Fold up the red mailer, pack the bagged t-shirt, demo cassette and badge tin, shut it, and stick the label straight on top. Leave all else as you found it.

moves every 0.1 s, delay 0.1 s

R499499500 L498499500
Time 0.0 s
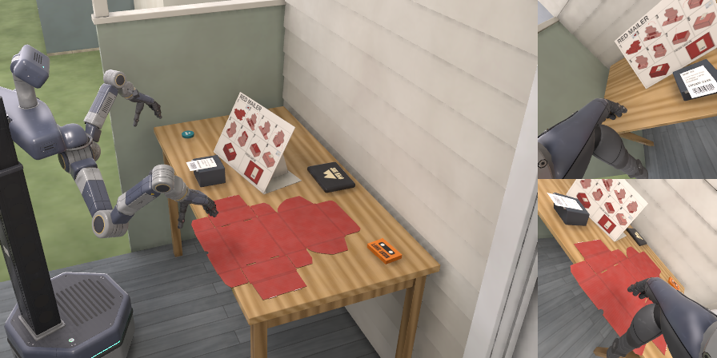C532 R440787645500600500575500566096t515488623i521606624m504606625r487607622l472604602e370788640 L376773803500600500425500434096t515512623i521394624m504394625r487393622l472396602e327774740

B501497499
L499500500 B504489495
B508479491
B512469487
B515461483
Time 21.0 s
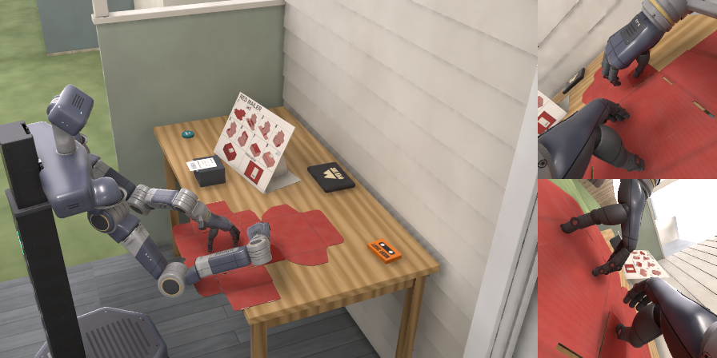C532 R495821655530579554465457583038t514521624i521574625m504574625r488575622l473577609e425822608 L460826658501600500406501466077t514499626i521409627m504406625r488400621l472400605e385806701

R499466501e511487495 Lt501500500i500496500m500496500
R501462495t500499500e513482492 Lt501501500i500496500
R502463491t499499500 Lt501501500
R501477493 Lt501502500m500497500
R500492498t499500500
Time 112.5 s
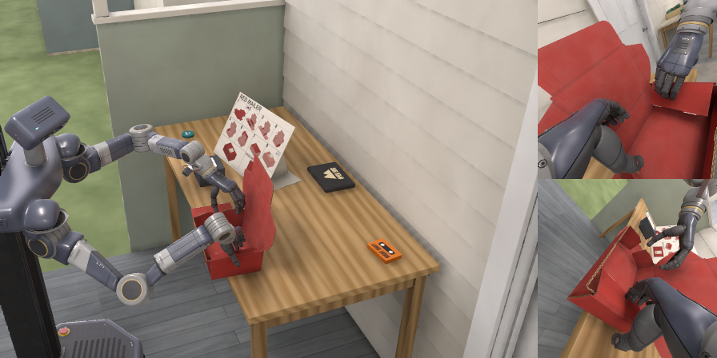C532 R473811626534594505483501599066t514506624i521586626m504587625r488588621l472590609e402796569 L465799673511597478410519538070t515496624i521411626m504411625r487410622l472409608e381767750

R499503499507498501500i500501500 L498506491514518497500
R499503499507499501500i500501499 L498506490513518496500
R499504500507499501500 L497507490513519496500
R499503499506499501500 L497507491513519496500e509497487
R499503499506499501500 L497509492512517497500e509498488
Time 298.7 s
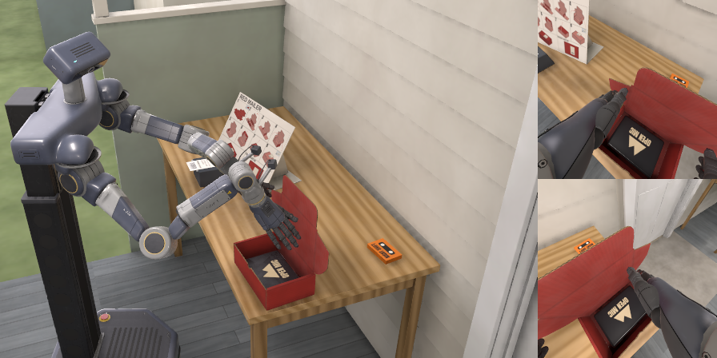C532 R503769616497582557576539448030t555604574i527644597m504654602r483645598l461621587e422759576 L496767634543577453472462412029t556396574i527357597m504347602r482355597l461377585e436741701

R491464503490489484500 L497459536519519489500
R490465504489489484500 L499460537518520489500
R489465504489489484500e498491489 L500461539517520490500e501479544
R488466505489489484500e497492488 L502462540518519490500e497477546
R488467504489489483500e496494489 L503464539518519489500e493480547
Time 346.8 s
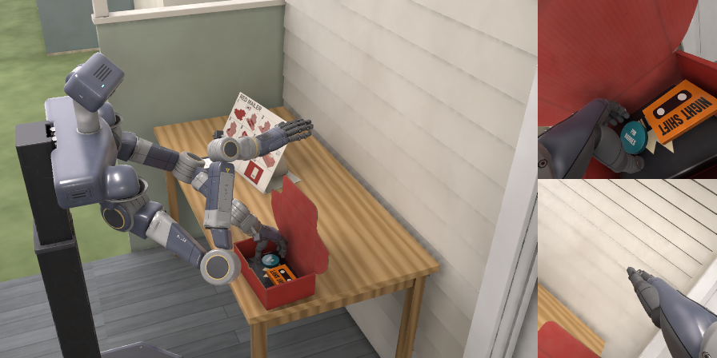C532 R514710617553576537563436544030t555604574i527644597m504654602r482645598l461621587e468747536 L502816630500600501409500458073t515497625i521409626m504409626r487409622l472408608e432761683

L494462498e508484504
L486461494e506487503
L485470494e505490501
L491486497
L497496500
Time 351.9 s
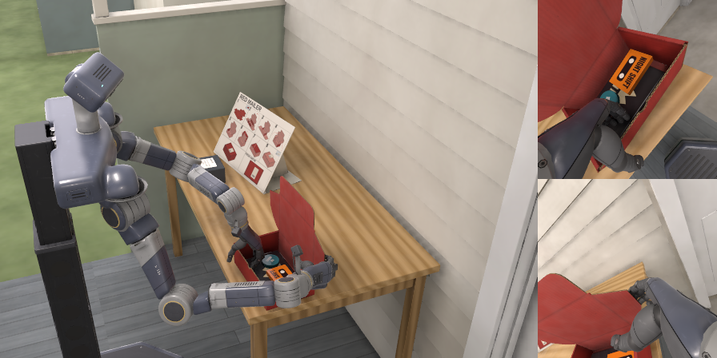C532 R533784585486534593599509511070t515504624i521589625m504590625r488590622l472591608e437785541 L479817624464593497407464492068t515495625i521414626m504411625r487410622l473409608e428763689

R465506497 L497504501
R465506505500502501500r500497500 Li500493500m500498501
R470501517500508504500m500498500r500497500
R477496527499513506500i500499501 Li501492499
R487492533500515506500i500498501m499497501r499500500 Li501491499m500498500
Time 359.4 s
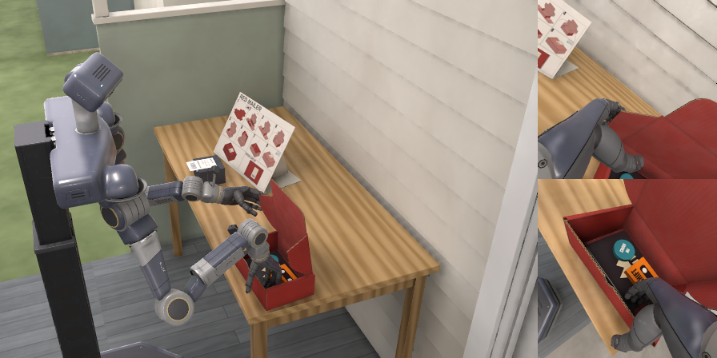C532 R492817594475594476567535566068t515504624i521585626m504588625r488590622l472591608e435785539 L493784654577535447447491416070t515496625i521411625m504411625r487407621l473409608e372797678

Ri500507500m500503500 L485502470498505501500r501504500
Ri500508499 L496499468496504503500r501504500
Ri500508499m500503500 L508496472495501504500m500503500r500502500
Ri500509499m500503500 L518492477496497503500i500505501r499500500
L526490479497492502500
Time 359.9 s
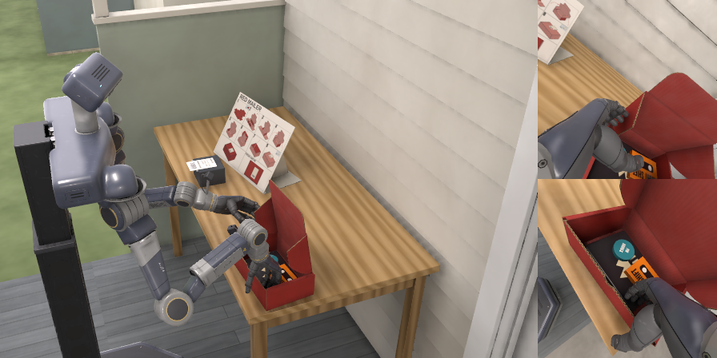C532 R492817594475594476567535566068t515504624i521586625m504588625r488590622l472591608e435785539 L489784639573535442443485419072t515496625i521406625m504411625r488411621l473409608e371797677

Ri499510500m500504501 L531491480499488501500i500507501r500499500
Ri499511499 L535492484500487499500i501506501
Ri499511499 L537494490499488499500
Ri499512499 L537497496499491499500i501502500
R499505499498501502500 L536500500500493500500
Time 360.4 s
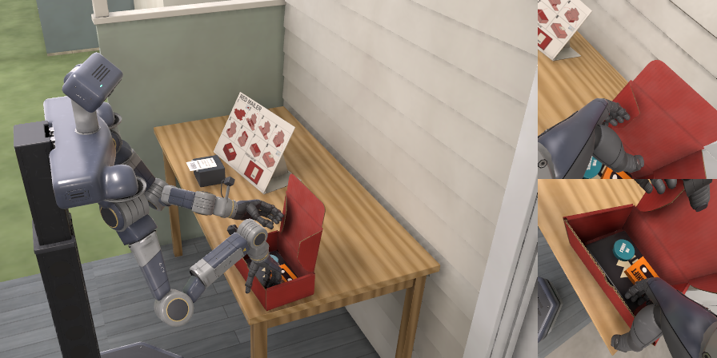C532 R492817594475594476567535566069t515504624i521587625m504589625r488590622l472591608e435785539 L506781632583535457461482410068t515496625i521413626m504411625r488410621l473409608e404788682

L526501502500495500500i500499499
Ri500512499 L511501501i500497500
L502500500
Li500496500
Ri499512498m500502501
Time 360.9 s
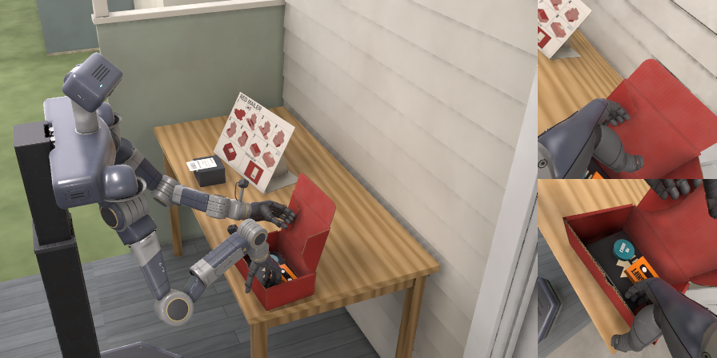C532 R492817594474594476567535565070t515504624i521588626m504590625r488590622l472591608e435785539 L516781632586534463467483407068t515496625i521414626m504411625r488410621l473409608e413783679

Ri499513498 L492500497i500496499
L479500491i500495500
Rm500502501 L470501487i500496500e488509499
Ri500513498 L468500485i500497500e488508498
R498497499 L468500485e487508496
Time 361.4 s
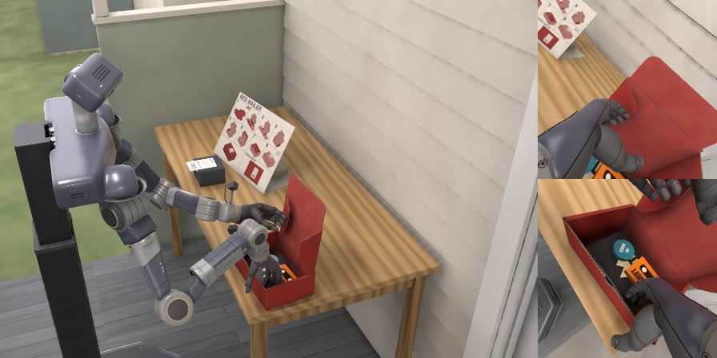C532 R492817594475594476567535566070t515504624i521589626m504590626r488590622l472591608e435785539 L507781628586534463467483407070t515496625i521409625m504411625r488410621l473409608e409785678

R498483499 L467500484e487508495
R499467500i500504499m500499500 L465500484i500501500e487508494
R499457500i500492501m500498499 L463499483i500502500e488507494
R498466501i500489502 L472499488
R498485501 L487499495
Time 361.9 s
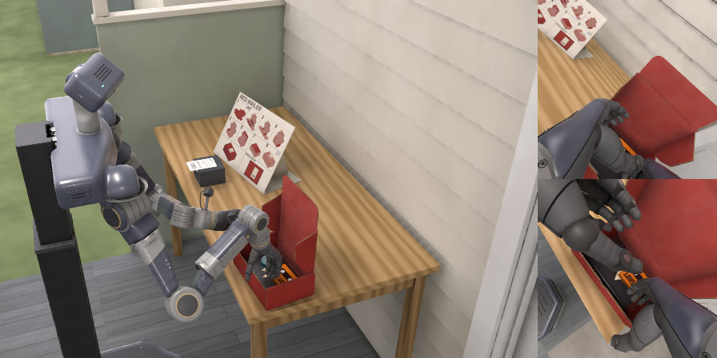C532 R492802593474593475567537565074t515504624i521596625m504590626r488590622l472591608e442781538 L489781620586535463467482407070t515496625i521410625m504411625r488410621l473409608e402790675

hold
L500500501
hold
hold
hold
R499500501 L498500501
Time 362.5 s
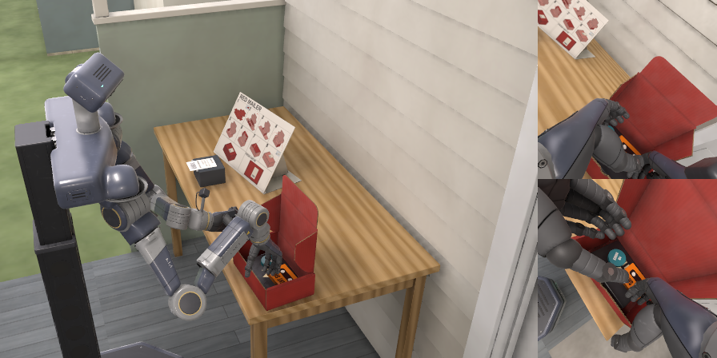C532 R492801593473593474567537565071t515504624i521590626m504590625r488590622l472591608e444779538 L487781619586534463467482407070t515496625i521410625m504411625r488410621l473409608e401790674

L498500501
hold
R499499501
hold
R500497498502501500500t500505500i500497500m500495500r500495500l500495501 L497498505500501500500t500506500i500495500m500494500r500494500l500495498
R504490489510507499500t500512500i500490500m500488500r500488500l500488501 L490493521501503499500t500508500i500493500m500492500r500492500l500494497
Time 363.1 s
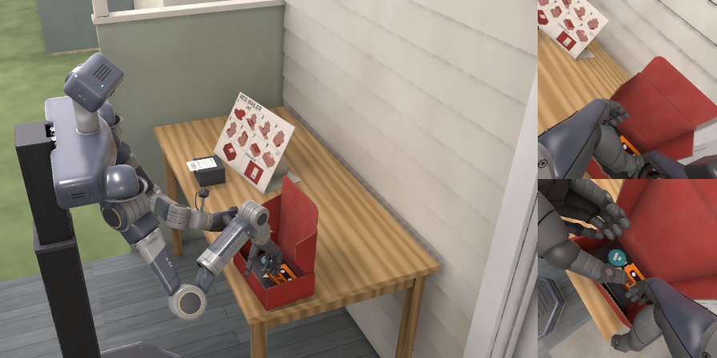C532 R492801594473593475567537565070t515504624i521590626m504589625r488590622l472591609e445779538 L487781619586534463467482407070t515496625i521410625m504411625r488410621l473408608e401790675

R507482483517513499500i500490500m500488500r500488500l500489500 L483488535501505498500
R506478486520516500500t500510500i500490500m500493500r500494500 L482484539501506498500
R505478494521516500500t500503500i500495500m500495500r500495500 L486482538501506498500l499497499e448511496
R505479503521515500500t500502500i500495500l500498500 L492480537501507498500e457507489
R504480511521515500500i500498500m500499500 L497476536501507497500
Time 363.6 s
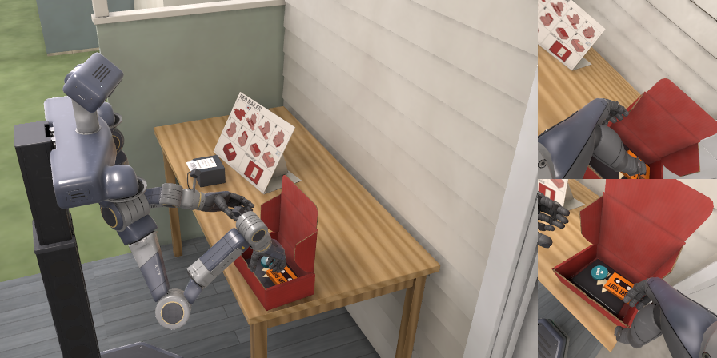C532 R495792589472595510581518556045t515517625i521577626m504577625r488578622l473579609e436784536 L480775636583533456458485410085t515504625i521403625m504403625r488403621l473405607e378797677

R503481517521516500500t501511498i500493498m500497499 L504472535501508497500
R502482520521516500500t500501500i500499500m500499500 L511470532501508497500
R500483525520515500500t500499500e481513516 L519468526501509497500
R500485528520516499500t500496501e478514519 L527467520502509497500
R499487529521516499500 L533468512502509497500
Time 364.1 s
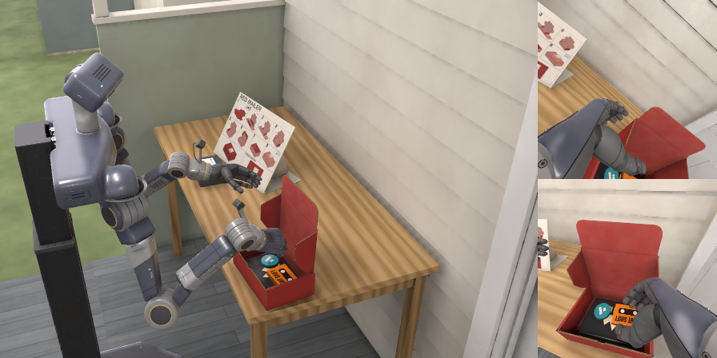C532 R498780602484581557595498530039t515520624i521574626m504574625r488575622l473577609e427791544 L487758654576530442442490419085t515504625i521403625m504403625r488403621l472402606e379795684

R498489529521515500500 L537470505501509498500
R498491529521515500500 L540472501501508498500e542467529
R498492529521516499500 L542475498501507497500e538467522
R497495529521516499500 L542480496501507497500e534470514
R497497528521516500500 L542484495500507498500e531472508
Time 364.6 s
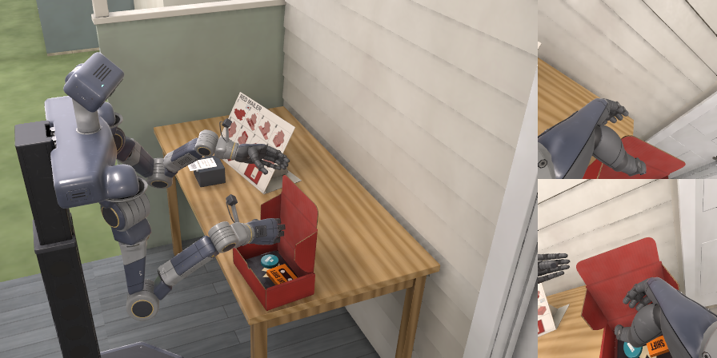C532 R499774620507551586600491497040t515519625i521574626m504574625r488575622l473577609e410797559 L509742655567528431430495429085t515504625i521403625m504403625r488402621l472402606e403779703

R498499526521516500500 L541489494501507498500e528474504
R498502525521516499500 L540494495501507498500e524476502
R497505522521516499500 L538501496501507498500e519479501
R497506518519514499500 L532506498501507497500
R498503510512508499500 L518506500
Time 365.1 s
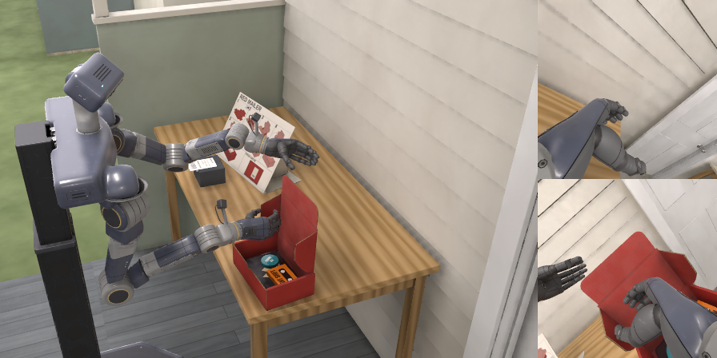C532 R499774634534515593594498466040t515519625i521574626m504574625r488575622l473577609e388796573 L531738652557527423420499440085t515504625i521403625m504403625r488402621l472402606e418764706

hold
hold
hold
hold
hold
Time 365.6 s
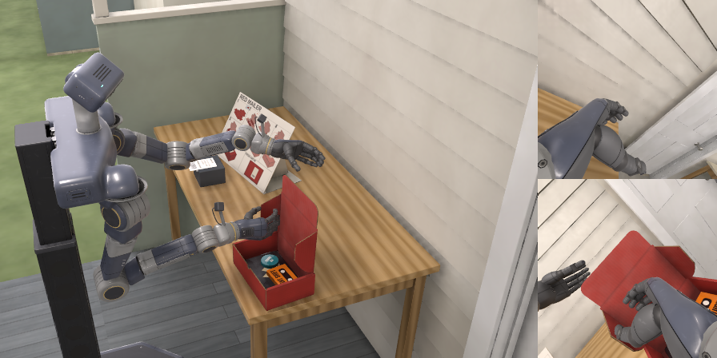C532 R499774635538508592592500462040t515519625i521574626m504574625r488575622l473577609e384795576 L534739652556526422419500442085t515504625i521403625m504403625r488402621l472402606e419762706

L500501499
L500501498
hold
hold
L499501500
L498513500
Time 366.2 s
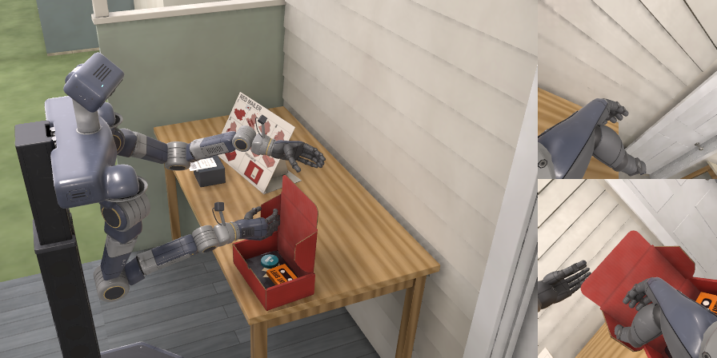C532 R499774635538508592592500462040t515519625i521574626m504574625r488575622l473577609e384795576 L534740652556527422419500442085t515504625i521403625m504403625r488402621l472402606e420762706

L498525500
L496527499
R501499500 L492523497
R502499501 L483513492e487515497
R503500501 L475504488e486515497
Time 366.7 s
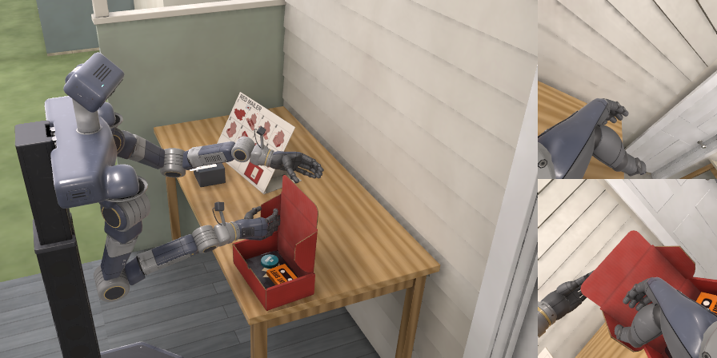C532 R499774635538508592592500462040t515519625i521574626m504574625r488575622l473577609e384795576 L533750652556527422419500442085t515504625i521403625m504403625r488402621l472402606e415769704

R504500501 L472499487e486515496
R504500502500499500500 L472500486e487515494
R503502501 L474505486499500502500e486515493
R501503500 L475512487497500504500e485515492
R501505500 L477517488496500505500e484515492
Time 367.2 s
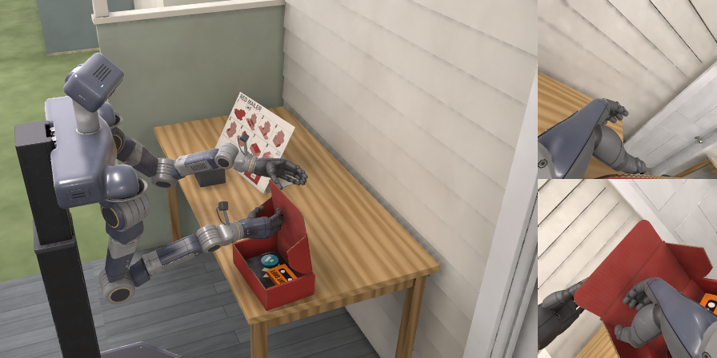C532 R502775637537509592593500462040t515519625i521574626m504574625r488575622l473577609e388796574 L520753646557527422419500441085t515503625i521403625m504403625r488402621l472402606e407778701

R501508501i500503500 L480521488497501506500
R502513502i501505500m500502500 L484526490498501508500t496503499
R504519503i501507500 L489530492499501509500t494504498
R504525502i500507501 L494532494500501510500t491504498
R501526499i500507501 L497532496500501511500t489503498
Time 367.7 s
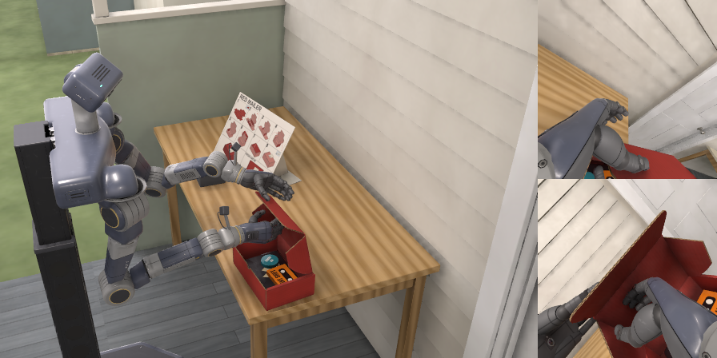C532 R503780637538508592593500462038t515519625i521571625m504573625r488575622l473577609e389796573 L508764640553529420420484442084t522502625i521403625m504403625r488402621l472402606e399785697

R493520491i500507501 L497528497499501509500t488501499e497501500
R485512483e480495492 L497522498498501506500t488499500e495501500
R480507478i499500500e475493491 L497519499497500505500t490497500e495502499
R480505477i500497500e477493487 L497517499498500505500t491496500
R488503486i500496500e487495490 L499511500t492494500
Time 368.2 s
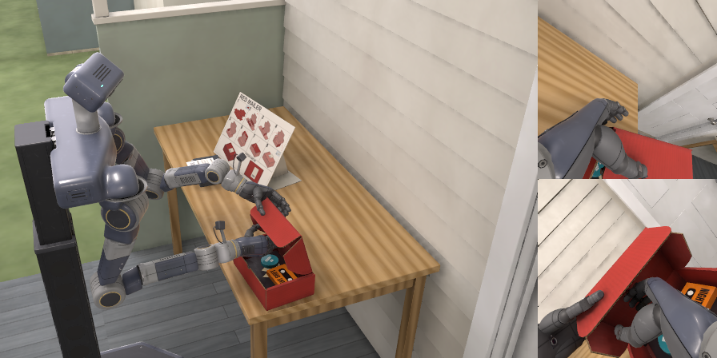C532 R498790631538508592593500462043t515519625i521578626m504575625r488575622l473577609e381794568 L506777639547532418423470444090t516508623i521403625m504403625r488402621l472402606e397786696

R497501495e497498496 Lt492493501
Re501500499 Lt493493501
Lt494492501l498501501
L500503501t495491501
Ll498501501
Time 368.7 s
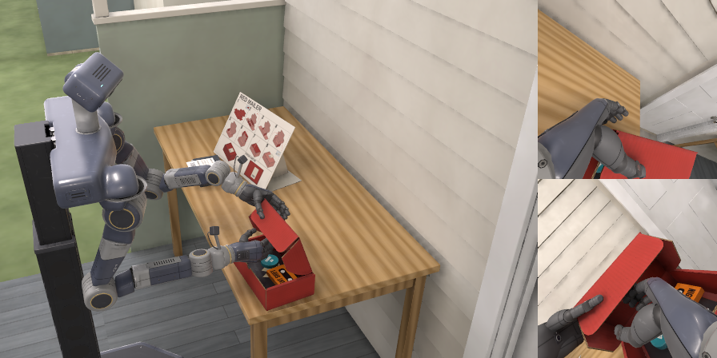C532 R495790627538508592593500462041t515519625i521574626m504575625r488575622l473577609e378793565 L506779638546533417423467445089t513507624i521403625m504403625r488402621l473402605e397786696

R498499501 Lt496491501
Lt496491501l498501501
Lt496490501
Lt497490501l497501501
hold
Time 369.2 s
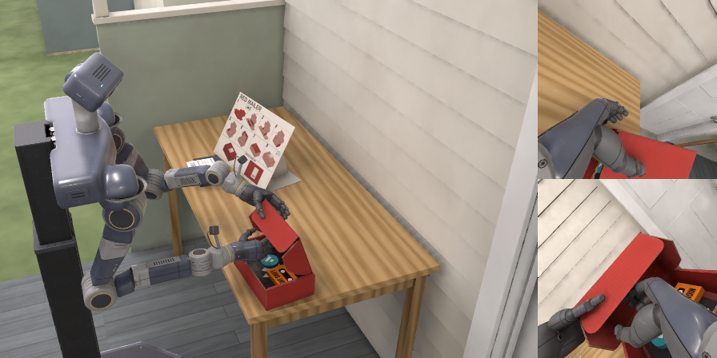C532 R495790628538508592593500462041t515519625i521574626m504575625r488575622l473577609e378793565 L506780638545533417423468445086t513504624i521403625m504403625r488402621l473402606e396786696

hold
hold
Lt497492501l498502501
R499500500 Lt498491501
R496500494 L498504500501499499500l497502501
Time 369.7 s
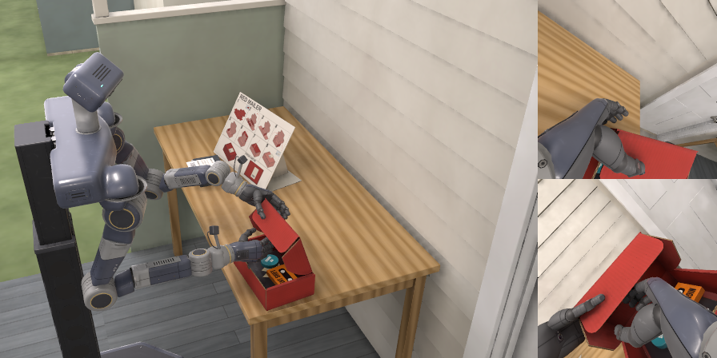C532 R495790628538508592593500462041t515519625i521574626m504575625r488575622l473577609e378793565 L506780639545533417423468445085t514503624i521403625m504403625r488402621l472402606e396786696

R490500482 L495506498503500497500t498492501
R485499473 L492506497504500496500l497502501
R484499471 L492507497505500495500
R484499471500501500500 L492507497505500495500
R485499471 L492507497505500495500t497493501
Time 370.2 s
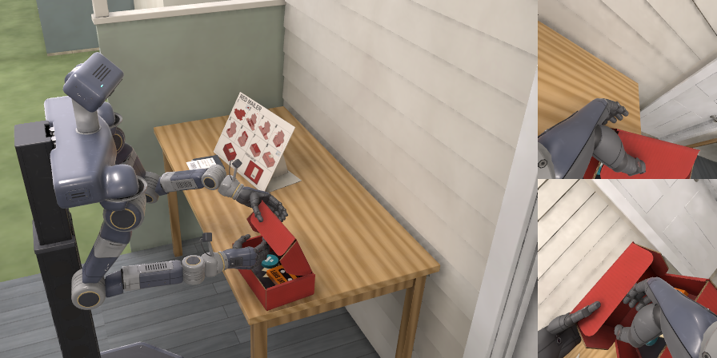C532 R489790618538508592593500462041t515519625i521574626m504575625r488575622l473577609e370789563 L503781637547535419421477444084t515503625i521403625m504403625r488402621l473403606e392789694

R487499472 L493507497505500495500l496501500
R490498471 L493508497506499495500
R493496470 L493508498506499496500
R497494469 L493507498505499496500
R499493469 L494507498505499496500
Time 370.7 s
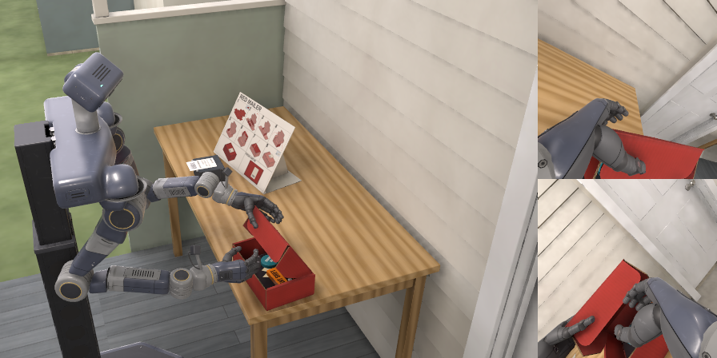C532 R483789601539509592592500461041t515519625i521574626m504575625r488575622l473577609e361784566 L500784636550539423419491443085t515503625i521403625m504403625r488402621l472404607e386792690

R499493469 L494508498505499496500t498493500l497499499
R499493469 L493508498505499496500l497498499
R499493469 L493507498506499496500
R499494473 L493509498507499495500l497498499
R499495480 L491512497509498494500t498495501
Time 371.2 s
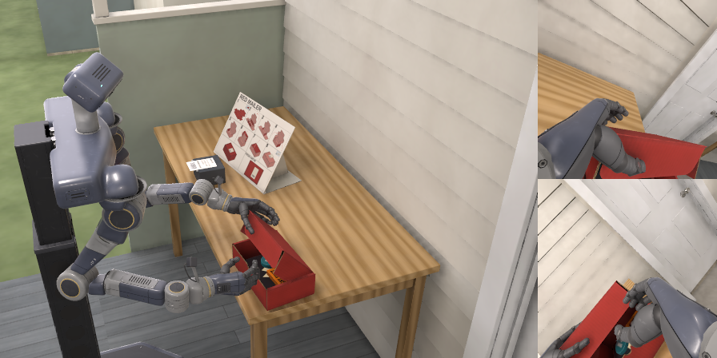C532 R483786584539508592592500461041t515519625i521574626m504575625r488575622l473577609e364786568 L496787634554542427418504442083t515502624i521403625m504403625r488402621l472403606e379795684

R499497488 L488515495513498494500l498498499
L487517493517497493500t497495501
L487518491519496494500t497496500l498498499
L489519489521495497500
L492514490517495499500t497497500l499499499
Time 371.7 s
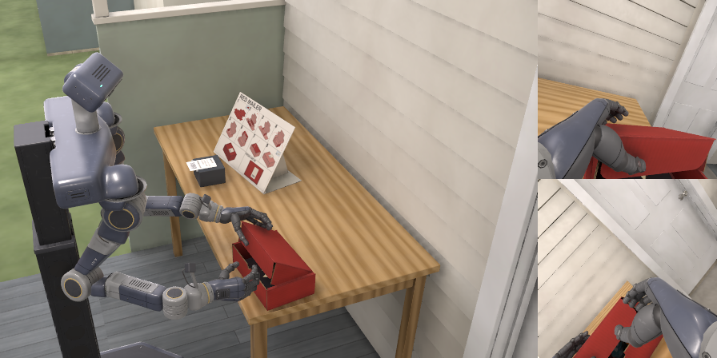C532 R483784578539508592592500461041t515519625i521574626m504575625r488575622l473577609e366788569 L491794631562552441422529444083t515501625i521403625m504403625r488402621l471402606e368798671

L497506496509497499500l500499499
L500503500t499498500
Ll500498498
Lt499499500
Lt499498501l500497498
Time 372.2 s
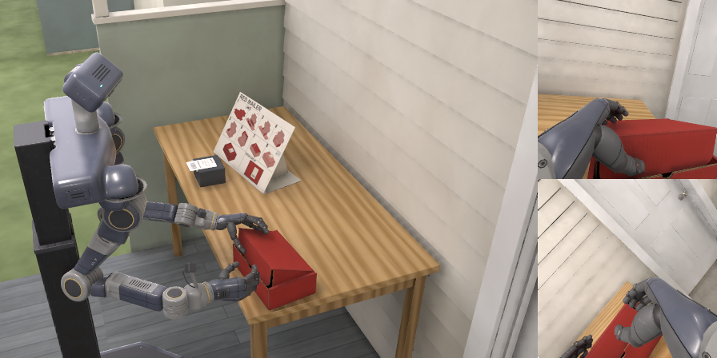C532 R483784578539508592592500461041t515519625i521574626m504575625r488575622l473577609e366788569 L489798629565560453425539446083t514502624i521403625m504403625r488402621l472404606e367798670

L500502500501498505500t499498501l500497498
L499503499504495514500t499498501l500497498e537496530
L499504497507494520500l499497498
L498505497508494522500t500497500l498497498
L496505495509494522500l497497498
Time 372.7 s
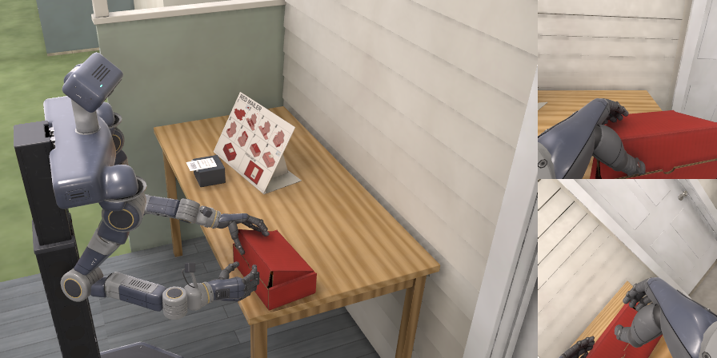C532 R483784578539508592592500461041t515519625i521574626m504575625r488575622l473577609e366788569 L489800628556573460422529444085t513503625i521403625m504403625r489401621l474403606e381796680

L493504494511495522500t501500500r498503501l497497497
L491504493511496521500t501502500r497505501l499498499
L491505493510497520500r498506501l500499500
R499499500 L490508493508498519500r498506501
L489510493507499517500t501501500r499505501
